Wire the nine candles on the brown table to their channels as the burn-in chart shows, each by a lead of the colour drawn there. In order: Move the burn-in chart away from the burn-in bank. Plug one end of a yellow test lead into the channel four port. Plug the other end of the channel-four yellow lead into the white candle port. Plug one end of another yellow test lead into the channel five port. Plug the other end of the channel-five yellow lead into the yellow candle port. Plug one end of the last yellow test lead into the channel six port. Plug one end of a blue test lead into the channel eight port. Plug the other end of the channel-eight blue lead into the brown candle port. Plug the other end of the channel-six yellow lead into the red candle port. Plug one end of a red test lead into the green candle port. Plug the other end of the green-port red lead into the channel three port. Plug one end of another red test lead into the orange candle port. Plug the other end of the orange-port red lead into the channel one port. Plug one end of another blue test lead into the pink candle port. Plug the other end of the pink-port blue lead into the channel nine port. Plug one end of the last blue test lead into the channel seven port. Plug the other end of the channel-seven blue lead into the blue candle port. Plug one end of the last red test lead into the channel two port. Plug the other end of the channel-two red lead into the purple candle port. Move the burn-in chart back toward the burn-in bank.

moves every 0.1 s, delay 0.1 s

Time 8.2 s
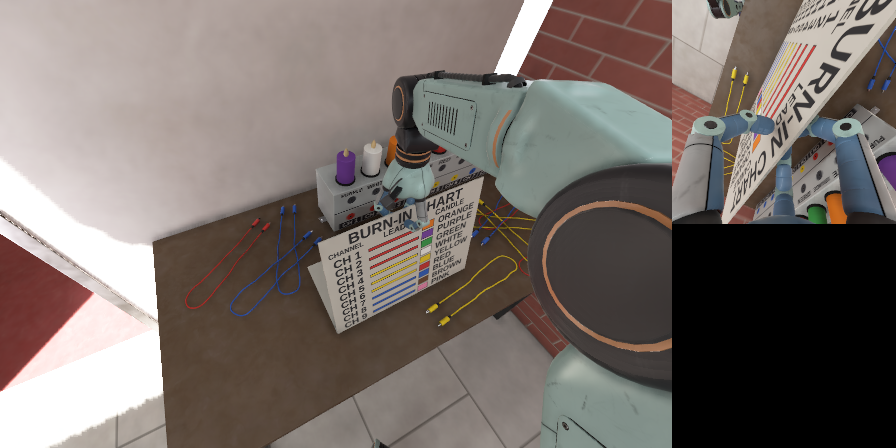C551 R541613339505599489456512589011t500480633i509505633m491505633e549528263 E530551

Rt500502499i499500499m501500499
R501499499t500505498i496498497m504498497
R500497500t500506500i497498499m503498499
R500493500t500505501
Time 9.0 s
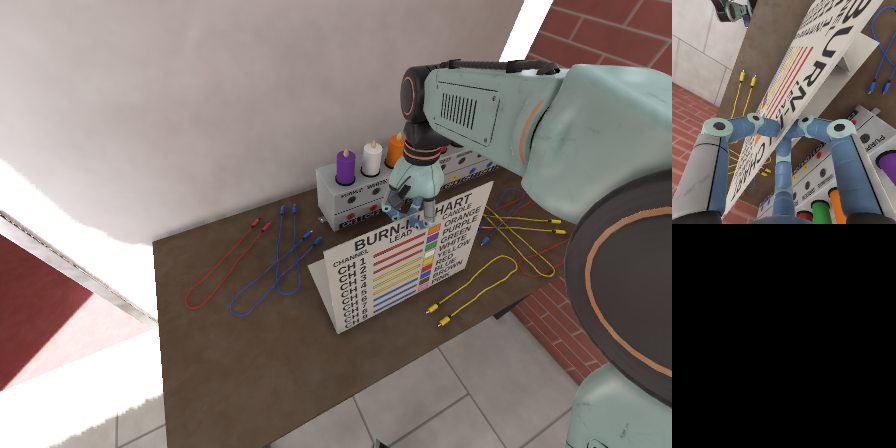C551 R542607336505599489456512589003t500486634i507503634m493503634e549525259 E530551

R477483487497500499500t500509494i485493487m515492487
R468492481495500498500t500507496i485494488m515494488
R464499479494500497500
R462502478494500497500t500503502i498501500m502501500
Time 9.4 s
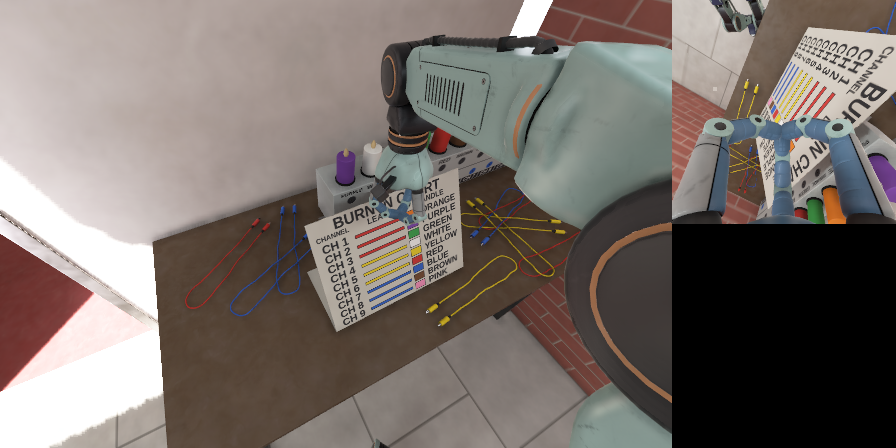C551 R533600331508599485456517588000t500490630i505501632m495501632e546523256 E530551

R462504477494500498500
R463504478494501498500t500503501i498501500
R463504478494501498500t500505500
R463504478494500498500t500501499i496498497m505498497
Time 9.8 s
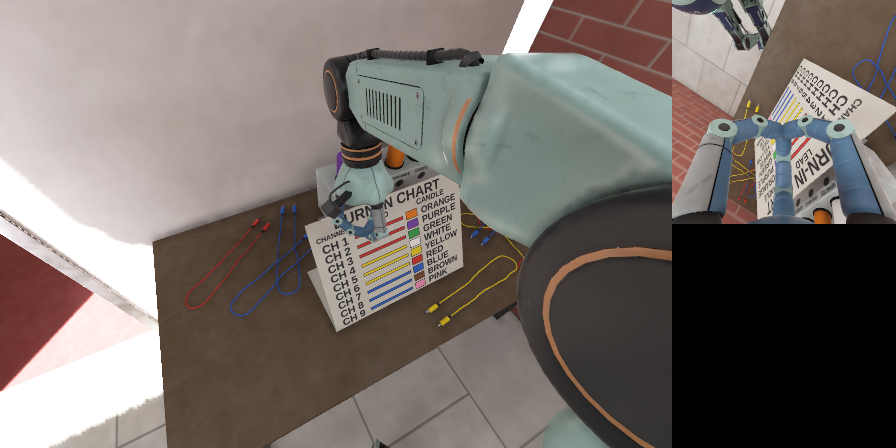C551 R517601321512597477458526587000t500491633i506503634m494503634e539523256 E530551

R463503477494500498500t500502498i494497496m506497496
R463504478495500498500
R463504478495500498500
R463504478494501498500i495497496m505497496
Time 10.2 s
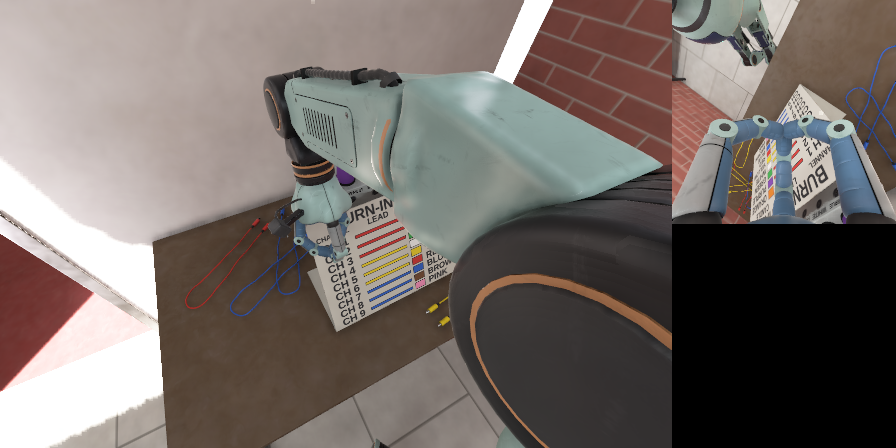C551 R501603311516594469459534584000t500492632i506503634m494503634e532525256 E530551

R463505478494501498500
R463505477494500498500
R463505477494500498500
R463505477494501498500
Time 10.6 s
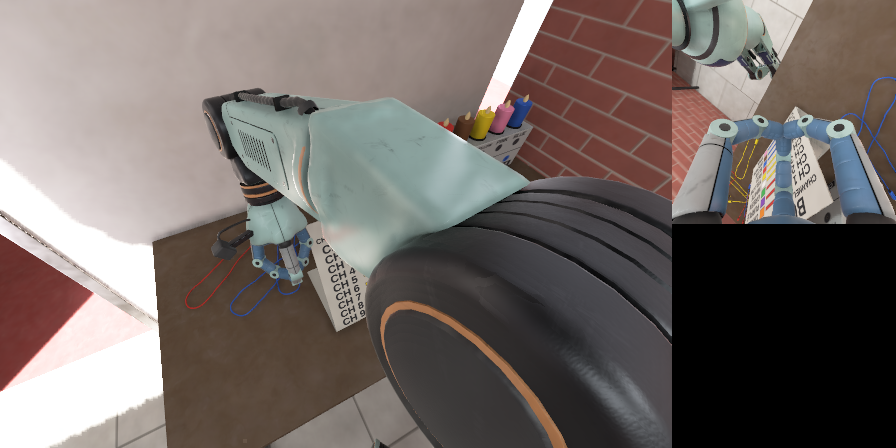C551 R484604301519590462461543581000t500492632i506503634m494503634e522528256 E530551

R463506477494501498500i496498497m504497496
R464508478495500498500
R468516480495500498500
R475524484496501499500
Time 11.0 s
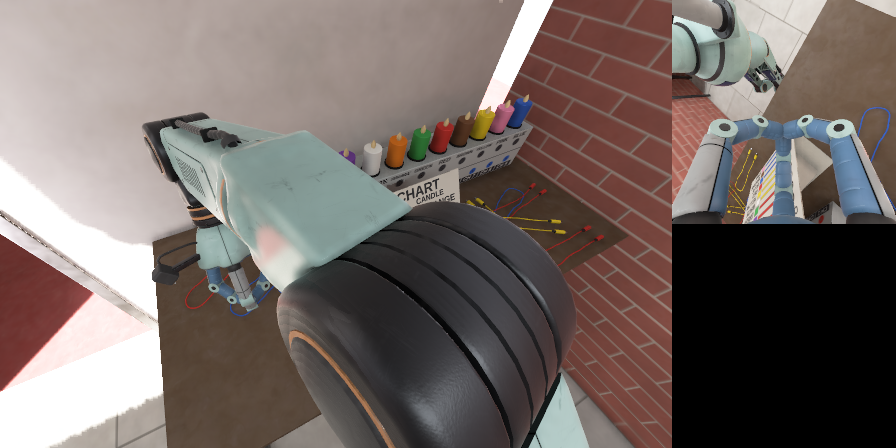C551 R469607291522586454463551578000t500492632i506503634m494503634e512534257 E530551

R485526491t500502499
R494522496499500500500
R499518499
R500514500
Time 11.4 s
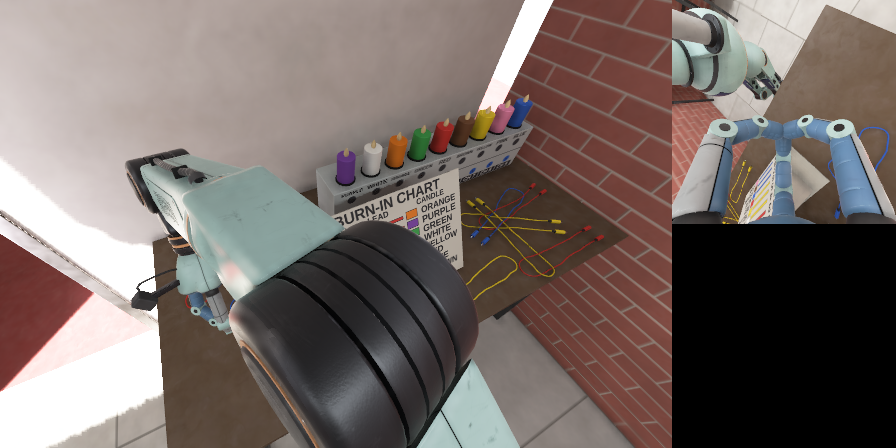C551 R461617286524584451464555576000t500492632i506503634m494503634e506539259 E530551

R500508500i497498497
Rm504497497
hold
Rm503497497
Rt500501499m503498497
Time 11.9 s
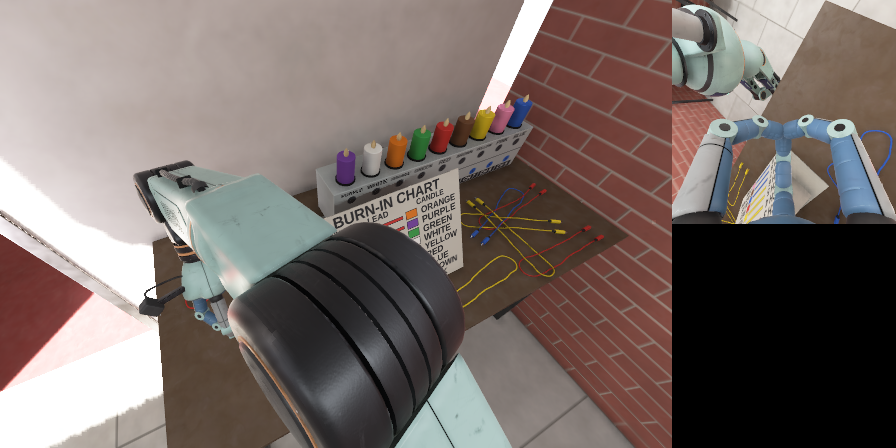C551 R461621286524584451464555576000t500492632i506503633m494503634e506540259 E530551

R500499500t500497500i502500498m498500498
R500497500t500490501i510505499m490505499
Rt500486501i515509500m485508499
R500500501t500488500m487508500
R499502503
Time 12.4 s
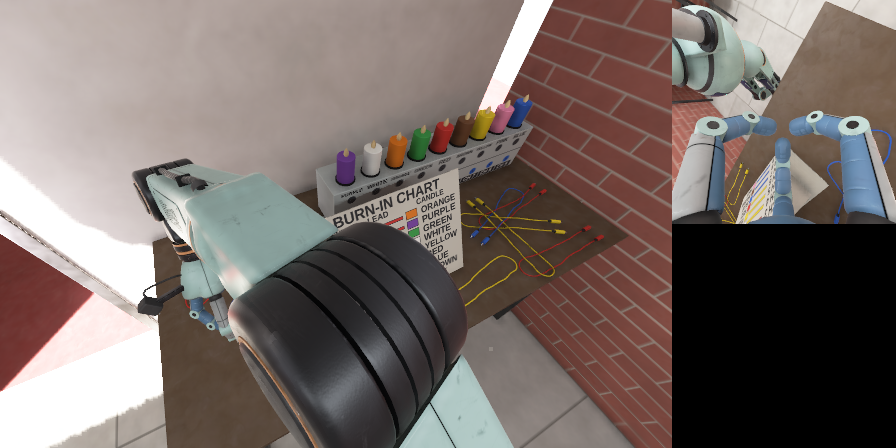C551 R461620286523584451464554576022t500480633i517509632m483508632e506540259 E530551

R498502504t500498500m497502500
R497498505
R498492505i499500500
R497485507m501500500
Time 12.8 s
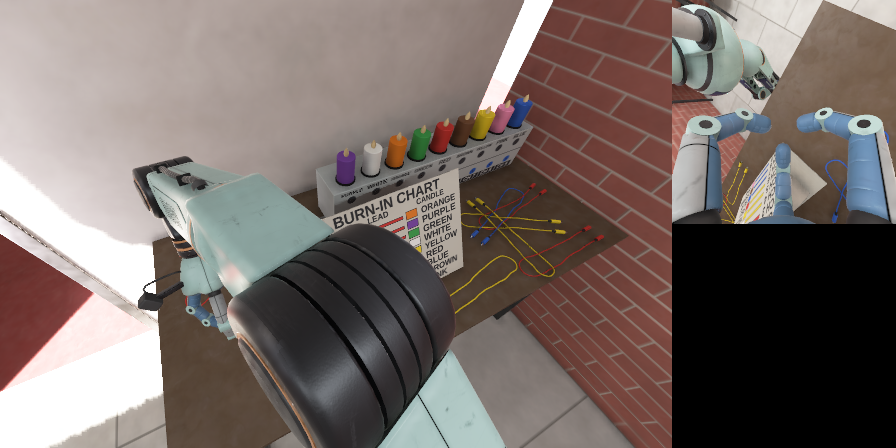C551 R460619288523584451464555576033t500476633i522512633m478511632e505541260 E530551

R495480510
R494478513
R494479512
R496486508
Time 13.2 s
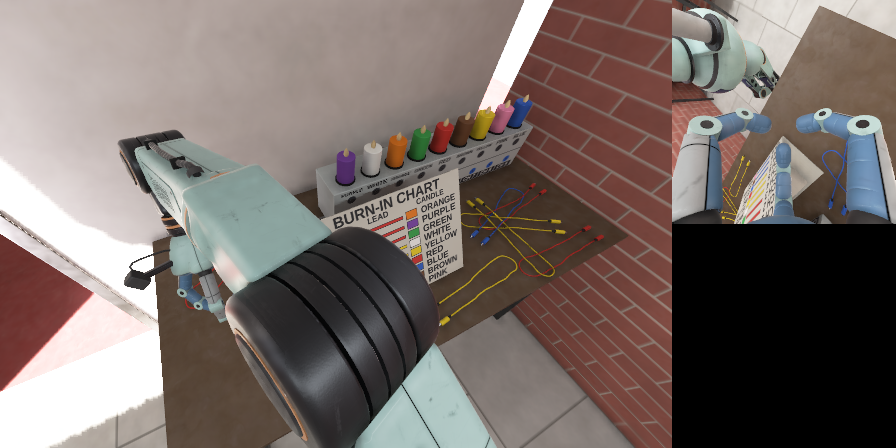C551 R458611292523584451464554576031t500476633i521511633m479511632e504544261 E530551

hold
hold
hold
R506492505501501501500
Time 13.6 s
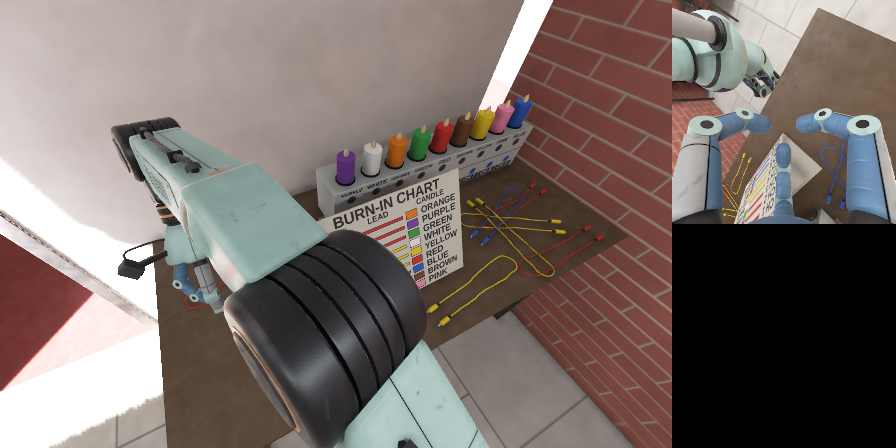C551 R458609294523584451464554576031t500476633i521511633m479511632e503546262 E530551

R513484512503501503500
R524481521504501505500
R533481528504501506500
R538483534505501506500
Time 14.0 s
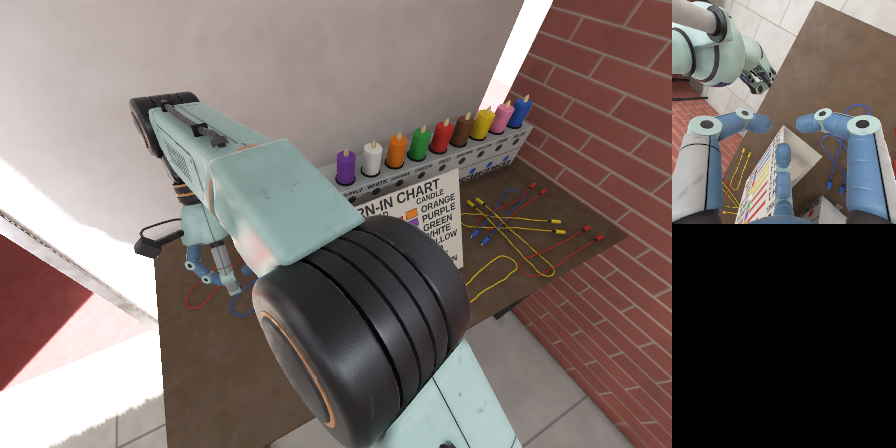C551 R465602300518587454462549579031t500476633i521511633m479511632e508542262 E530551

R541485538506501505500
R543488539507501505500
R543490539507500504500
R543492539507500504500
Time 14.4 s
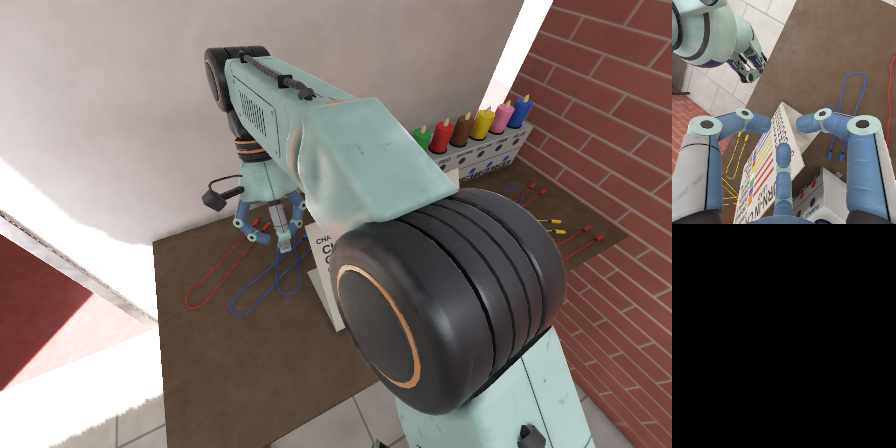C551 R483596317510592462460539583031t500476633i521511633m479511632e519538265 E530551

R543495540507500503500
R544496540508500502500
R543498539508500502500
R544501539508499501500
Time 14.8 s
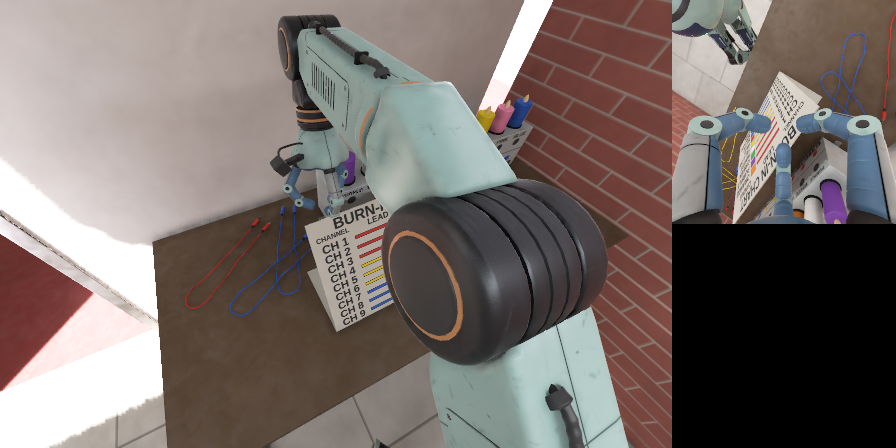C551 R501594334505596472458528587031t500476633i521511633m479511632e528540270 E530551

R544504539509499500500
R543506539509499500500
R542509538508498500500
R537514534507498499500
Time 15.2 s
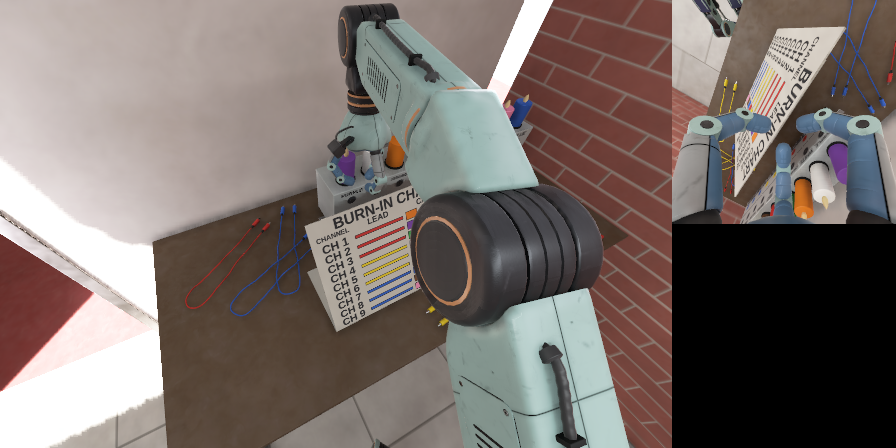C551 R520596352504599483457516589031t500476633i521511633m479511632e536546277 E530551

R531517528505499499500
R521517519503499499500
R512516511501500499500
R505509504
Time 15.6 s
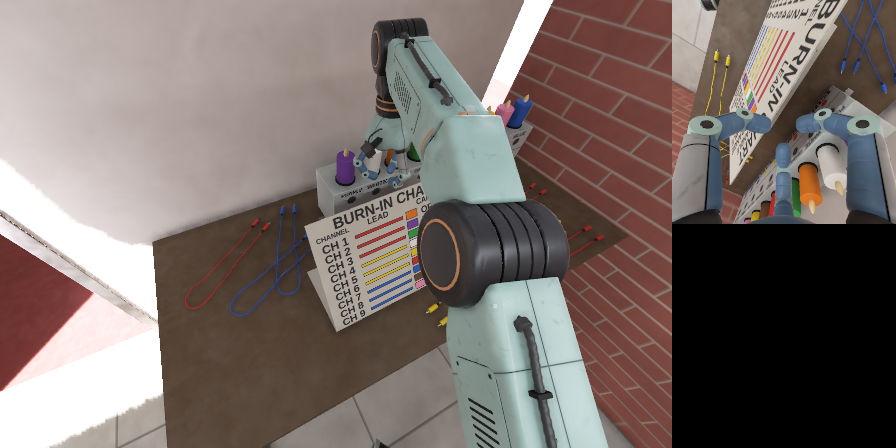C551 R532603362505599489455512589031t500476633i521511633m479511632e540556284 E530551

R501503501500500499500
hold
hold
R500506499
